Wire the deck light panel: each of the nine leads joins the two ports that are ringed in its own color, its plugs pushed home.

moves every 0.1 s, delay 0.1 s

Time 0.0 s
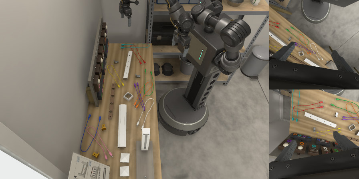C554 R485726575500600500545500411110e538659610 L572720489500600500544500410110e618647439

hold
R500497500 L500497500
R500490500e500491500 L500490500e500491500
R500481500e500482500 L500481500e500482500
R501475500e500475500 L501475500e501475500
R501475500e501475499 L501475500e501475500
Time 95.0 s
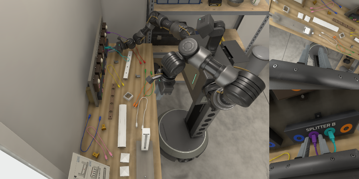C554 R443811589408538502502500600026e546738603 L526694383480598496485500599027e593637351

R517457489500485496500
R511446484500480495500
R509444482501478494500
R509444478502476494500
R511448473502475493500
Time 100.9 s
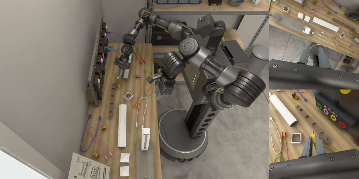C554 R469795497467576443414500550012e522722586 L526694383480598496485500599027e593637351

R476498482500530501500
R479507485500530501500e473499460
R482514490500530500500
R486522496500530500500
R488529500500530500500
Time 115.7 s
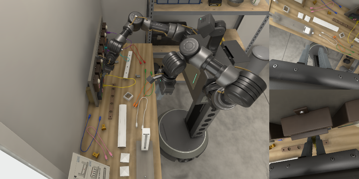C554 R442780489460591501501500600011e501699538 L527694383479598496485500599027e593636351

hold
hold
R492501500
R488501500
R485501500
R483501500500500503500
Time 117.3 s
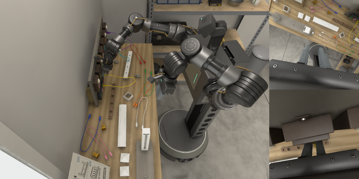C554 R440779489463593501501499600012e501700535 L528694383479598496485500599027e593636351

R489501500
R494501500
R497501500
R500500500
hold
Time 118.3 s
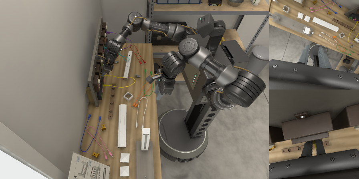C554 R440780489458591500501500600011e501700538 L526694384480598496485500599027e593636351

L501500499
hold
hold
hold
hold
R504491500
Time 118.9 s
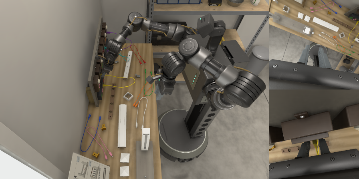C554 R440780489458591500501500600025e501700538 L526694383480598496485500599027e593636351

R511484499
R523482498
R536489497
R543493495e506482506
R545496493e507477500
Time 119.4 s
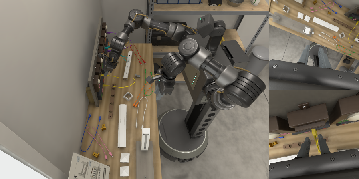C554 R446775489458591500501500600025e502696541 L526694383480598497485500599027e593636351

R540496492e506479496
R531496493e505483496
R517497496
hold
hold
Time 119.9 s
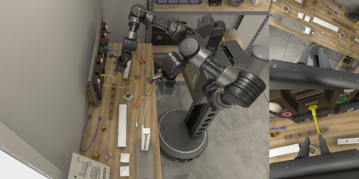C554 R465772485458591500501500600025e505687540 L526694383480598496485500599027e593637351

hold
hold
B500500495
B500500483
B500500466
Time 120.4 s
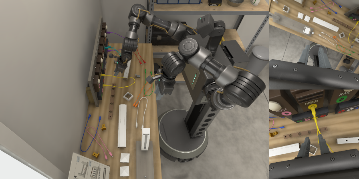C554 R465772486458591500501500600025e505687540 L526694384480598497485500599027e593637351

R500500503 L499499503 B500500449
B500500437
R500500504500501500500 L499499504 B500500431
B500500430
B500500437
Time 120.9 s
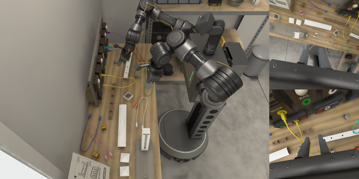C554 R472772514459591508520500598025e522687560 L513694402479598500503500600027e574636358

B500500449
B500500464
R500500498 B500500482
R499500497 L500500498
R499500497500499500500 L501500497
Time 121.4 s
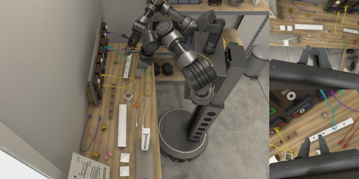C554 R482772537461591515536500593025e539687574 L506694420480598503519501598027e557636367

hold
hold
L500500501
hold
hold
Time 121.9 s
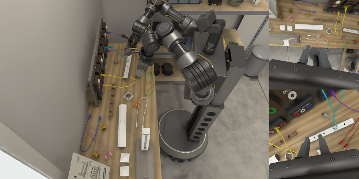C554 R482772536461591514535500594025e539687574 L506694420480598504519500598027e558637366

R500499499
hold
hold
R505504506500492501500
R509508513501483502500
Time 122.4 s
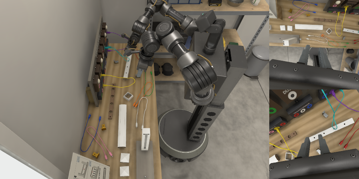C554 R482772536461591514535500594025e539687574 L506694419480598504519500598027e558637366

R514512519501475503500
R516513521500472504500
R517515521499470504500
R517514520499470504500
R517514519499470504500
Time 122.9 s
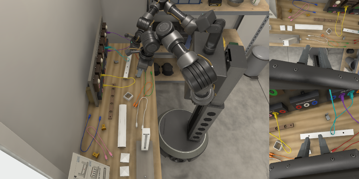C554 R488778544454589498497500600025e551694593 L506694420480598504519500598027e558637366

R517513519499470504500e544523539
R518514519499470504500e543520533
R518513520498470504500
R519514520498470503500
R519514520498470503500
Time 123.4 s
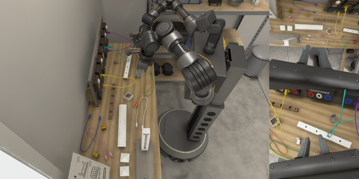C554 R496784553455586476454500589025e572705611 L506694420480598504519500598027e558637366

R518514518497470503500
R518516518497471503500
R517517517497470502500
R516519516497470502500
R513521513496470501500
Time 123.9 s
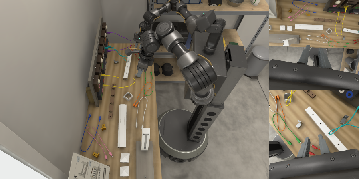C554 R506792563471582451414500552025e582712617 L506694420480598504519500598027e558637366

R512524510496470501500e476501490
R509527507496470501500e467503486
R506527505497472501500
R505526503497476500500
R503520502498480500500
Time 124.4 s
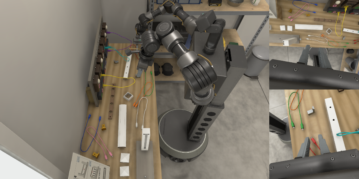C554 R511802567494578438400500509025e571715612 L506694420480598504519500598027e558637366

R502512501499488500500
hold
hold
hold
hold
